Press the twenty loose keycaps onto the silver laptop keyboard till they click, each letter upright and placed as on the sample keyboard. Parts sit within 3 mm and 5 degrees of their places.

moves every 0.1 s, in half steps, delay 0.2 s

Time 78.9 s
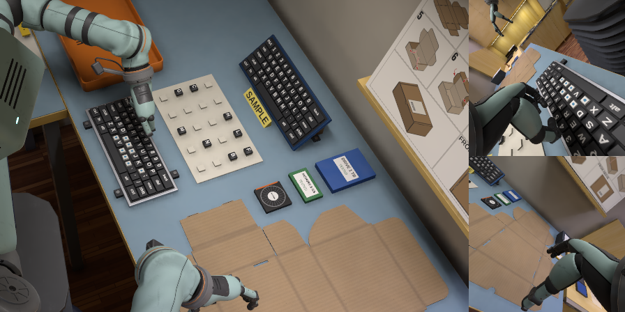C553 R514797393500600500596500526081t513490603i518589604m503590605e471758315 L475838518500600500457500590013t514479591i514444591m505463560e399796563

L596496487m500500501
L596498487
L596498487
L596500487
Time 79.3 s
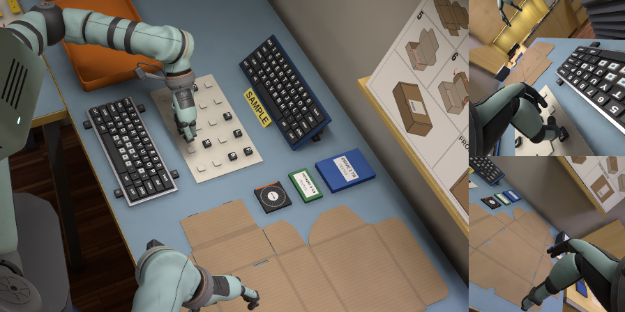C553 R514797393500600500596500526081t513490603i518589604m503590605e471758315 L497838515500600500457500590012t515477591i514444591m505463562e420802557

L596502487
L596502487
L577510487
L546520492
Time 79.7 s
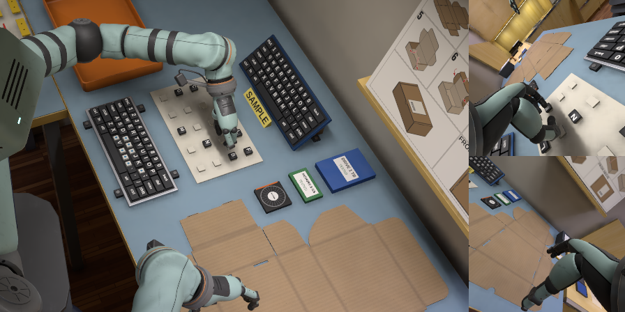C553 R515797393500600500596500526081t513490603i518589604m503590605e471758315 L519839512499600500457500590012t515477591i514444591m505463562e441802546

L521524498
L506520501
L498512502
hold
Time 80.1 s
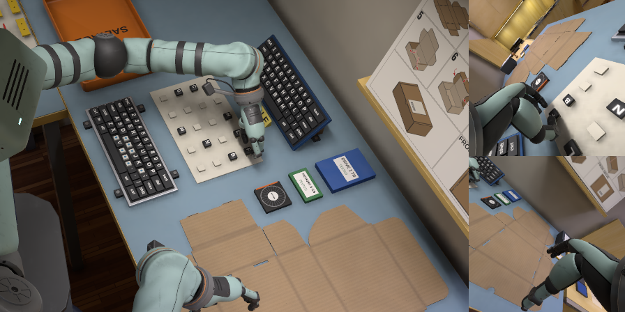C553 R515797393500600500596500526081t513490603i518589604m503590605e471758315 L532843510500600500457500590012t515477591i514444591m505463562e451802537

hold
hold
Lt500496500i500505500
hold
Lt500496500i501505500
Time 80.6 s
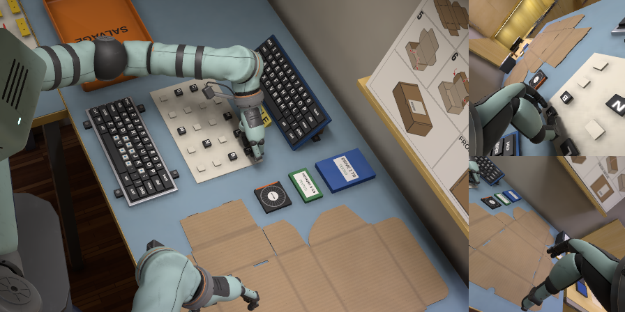C553 R515797393500600500596500526081t513490603i518589604m503590605e471758315 L532845511500600500457500590012t515477591i514444591m505463562e451803536

Li501505500
Lt500498500i501505500
Lt500501499i500501499
Li500501498m500500498
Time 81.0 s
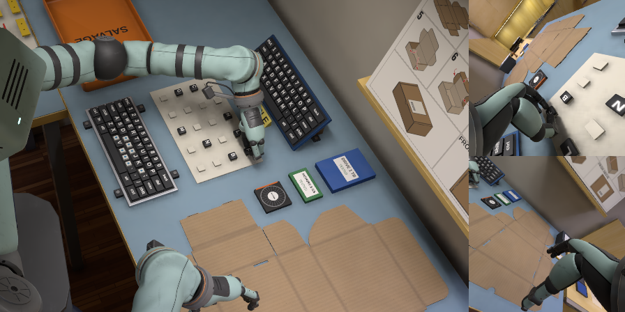C553 R515797393500600500596500526081t513490603i518589604m503590605e471758315 L532845511500600500457500590006t515474591i515448592m505463562e451803536

Lt500499498i500503498m500500497
Lt500497499
Li500502500m500500497
hold
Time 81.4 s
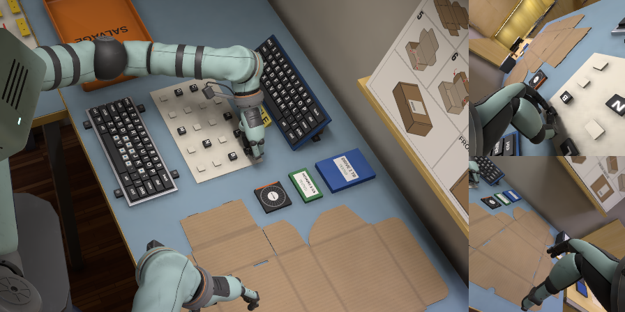C553 R515797393499600500596500526081t513490603i518589604m503590605e471758315 L532845511500600500457500590006t514475590i515450591m505463561e451803536

L498496500
L496486501
L492472501
L465466502
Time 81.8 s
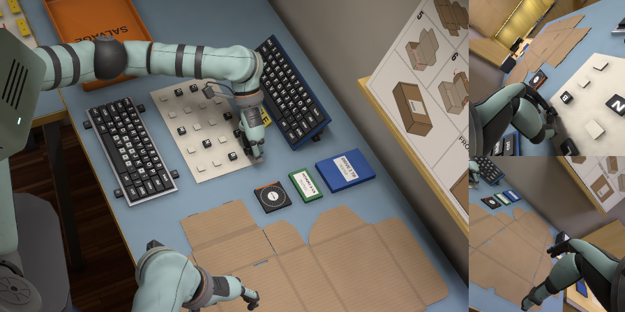C553 R515797393500600500596500526081t513490603i518589604m503590605e471758315 L532845511500600500457500590006t514475590i515450592m505463558e451803536

L428468505
L407478508
L401490507
L401498507
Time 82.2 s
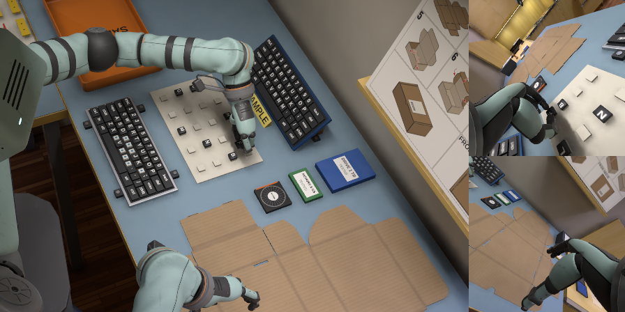C553 R515797393499600500596501526081t513490603i518589604m503590605e471758315 L524839511501600501457500590006t514474590i515449592m505463558e444802544

L401500507e418506538
L401500507
L401500507
L403502507
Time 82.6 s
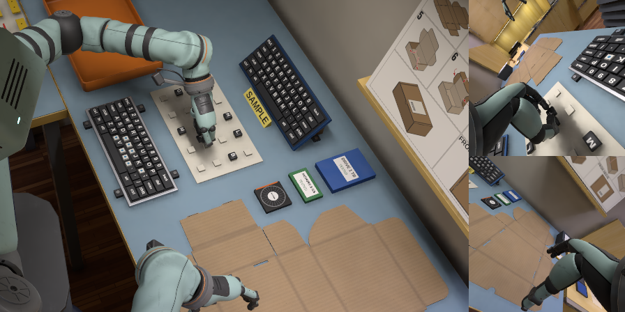C553 R515797393499600500596500526081t513490603i518589604m503590605e471758315 L503838513501600501457500590006t514474590i515449592m505463558e425803555

L403502507
L402502505
L402504505
L420510506e428482503
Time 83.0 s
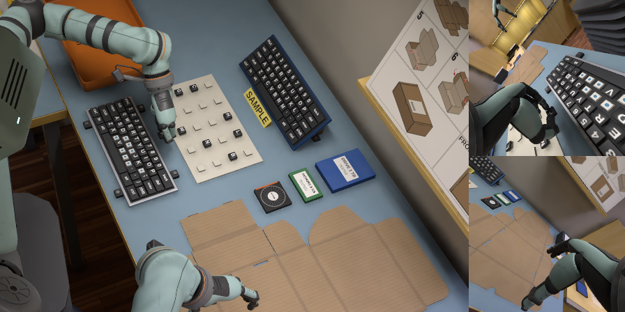C553 R514797393499600500596500526081t513490603i518589604m503590605e471758315 L481838514501600500457500590006t514474590i515449592m505463558e405799561

L449518503
L475520502
L492518501
L498512500
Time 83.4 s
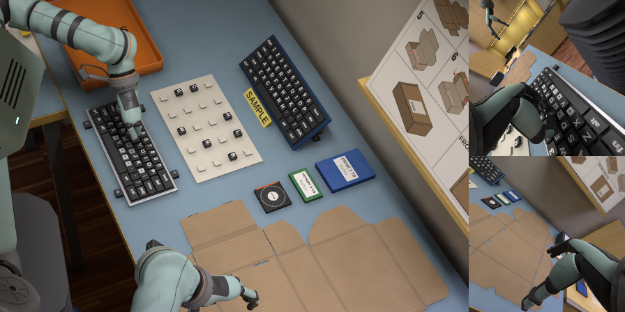C553 R514797393500600500596500526081t513490603i518589604m503590605e471758315 L465841515501600500457500590006t514474590i515449592m505463558e389795563

hold
Lt501498500
hold
hold
